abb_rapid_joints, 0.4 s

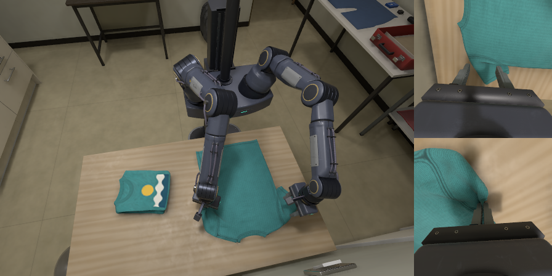R joints -18 76 -45 71 34 45 8, 579 -212 18, 0 0 -100, -49 -87 0, 3. L joints -3 73 6 40 -19 70 -78, 671 114 125, -1 -14 -99, -100 0 1, 60. Torso joints 579. Base. Camera 803 -265 969, -51 11 -85, 19 98 1
T_ROB_R: MoveAbsJ [-18.4,75.8,-44.8,71.4,33.7,45.2,7.7], vmax, fine, tool0;
T_ROB_R: g_MoveTo 3.4;
T_ROB_L: MoveAbsJ [-3.0,73.0,5.7,39.8,-18.5,69.5,-78.5], vmax, fine, tool0;
T_ROB_L: g_MoveTo 59.7;
Set_torso [578.9];
Set_base [0.0,0.0,0.0];

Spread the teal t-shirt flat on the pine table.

T_ROB_R: MoveAbsJ [-19.2,74.5,-46.9,71.7,34.8,47.4,6.5], vmax, fine, tool0;
T_ROB_R: g_MoveTo 0.0;
T_ROB_L: MoveAbsJ [-3.0,72.9,5.7,39.8,-18.5,69.5,-78.5], vmax, fine, tool0;
Set_base [-0.2,0.0,0.0];
